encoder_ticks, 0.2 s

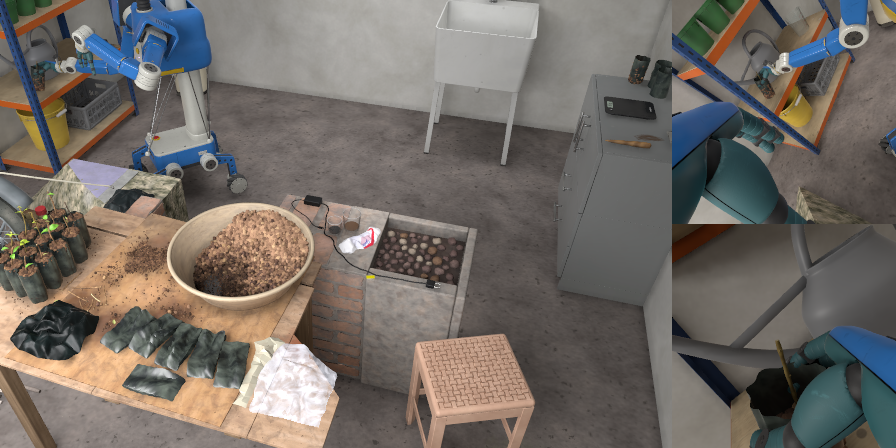R joints 8 12 33 79 -12 -15 100, 612 -578 652, 97 2 -25, 2 -100 0, 53, tips 15 15 124, 21 85 126, 4 80 125. L joints 36 78 -7 126 116 -83 -24, 400 204 936, 0 0 -100, -17 98 0, 96, tips 15 12 123, 21 -106 124, 4 -106 125. Torso joints 428. Base. Camera 687 3034 2137, -38 -67 -63, -87 49 0
2144,2185,2425,2946,1906,1881,3181,53,15,15,124,21,85,126,4,80,125,2461,2931,1963,3477,3371,1109,1777,96,15,12,123,21,-106,124,4,-106,125,428,0,0,2048

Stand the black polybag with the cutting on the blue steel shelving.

2146,2182,2429,2938,1903,1891,3180,38,16,23,123,21,85,126,4,71,123,2460,2931,1965,3478,3371,1109,1777,96,15,12,123,21,-106,124,4,-106,125,428,0,0,2048
